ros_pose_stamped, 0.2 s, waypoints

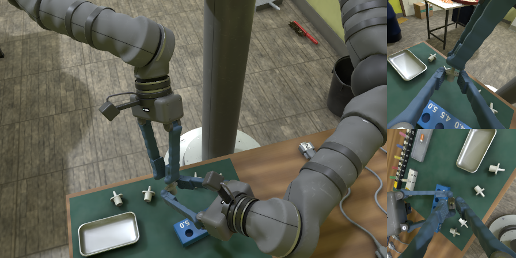R 581 54 109, 44 27 -85, -25 -88 -41, 16. L 592 77 76, -23 -85 -47, -96 27 -1, 27. Camera 892 239 694, -58 -23 -78, -36 93 -1
right_pose: {position: {x: 0.5810, y: 0.0540, z: 0.1094}, orientation: {x: -0.948, y: 0.168, z: -0.202, w: 0.179}}
right_gripper: {position: 0.0160}
left_pose: {position: {x: 0.5920, y: 0.0773, z: 0.0755}, orientation: {x: 0.515, y: -0.685, z: 0.316, w: 0.408}}
left_gripper: {position: 0.0269}

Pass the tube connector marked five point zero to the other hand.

right_pose: {position: {x: 0.5877, y: 0.0587, z: 0.0963}, orientation: {x: -0.948, y: 0.163, z: -0.204, w: 0.182}}
left_pose: {position: {x: 0.5921, y: 0.0773, z: 0.0756}, orientation: {x: 0.515, y: -0.685, z: 0.316, w: 0.408}}
left_gripper: {position: 0.0241}
